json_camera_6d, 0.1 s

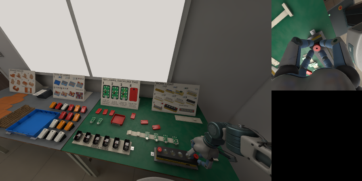R 357 382 529, 0 82 57, -100 5 -8, 34, tips 0 -26 157, 27 0 157, 0 27 158, -27 0 158. Base. Camera 711, 0 -82 -57
{"arm": {"position": [0.357, 0.382, 0.529], "rotation": [0.097, 0.571, -0.815, -0.995, 0.052, -0.082], "gripper": 0.034, "thumb": [0.000, -0.026, 0.157], "index": [0.027, 0.000, 0.157], "middle": [0.000, 0.027, 0.158], "ring": [-0.027, 0.000, 0.158]}, "base": [0.000, 0.000, 0.000]}

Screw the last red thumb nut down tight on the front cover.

{"arm": {"position": [0.357, 0.382, 0.529], "rotation": [0.553, 0.476, -0.684, -0.833, 0.318, -0.452], "gripper": 0.034, "thumb": [0.000, -0.026, 0.157], "index": [0.027, 0.000, 0.157], "middle": [0.000, 0.027, 0.158], "ring": [-0.026, 0.000, 0.158]}, "base": [0.000, 0.000, 0.000]}
